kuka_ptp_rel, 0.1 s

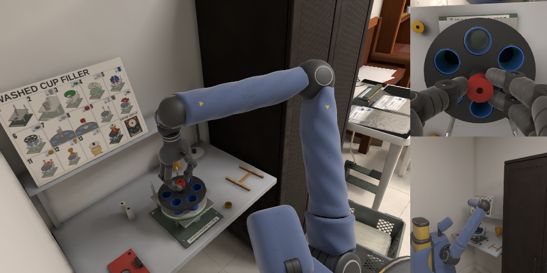R joints 154 21 -108 107 -81 58 79, 542 -17 186, -1 -1 -100, -3 100 -1, 20, tips 0 -23 176, 15 18 178, -15 22 178. Torso joints 227. Base. Camera -143 290 838, 71 -45 -54, -58 -81 -10

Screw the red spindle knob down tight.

PTP_REL {A1 -0.21, A2 0.03, A3 0.36, A4 -0.13, A5 -0.62, A6 -0.04, A7 8.84}
GRIP(5.7)
SET_torso({t1 -0.8})
